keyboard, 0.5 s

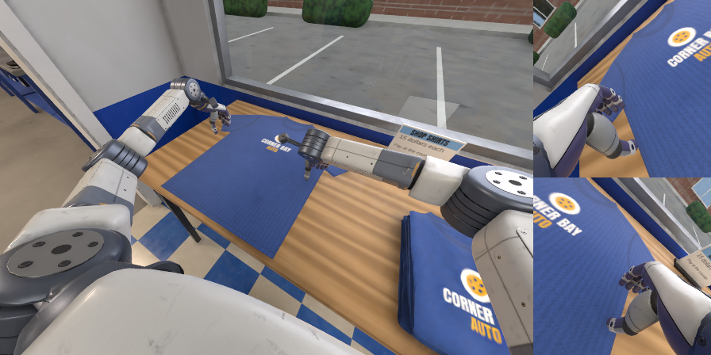R 169 489 463, 0 100 0, 54 0 84, 60, tips 15 9 125, 21 84 126, 4 85 125, -12 85 122, -27 87 109. L -201 448 692, 0 100 0, -54 0 -84, 60, tips 15 -9 124, 21 -84 125, 4 -84 125, -12 -85 122, -27 -87 109. Base. Head 24 49. Camera 531, 0 75 66, 100 0 0

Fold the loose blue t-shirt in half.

R> d2 f16 s1 x1 L> d2 f48 w4
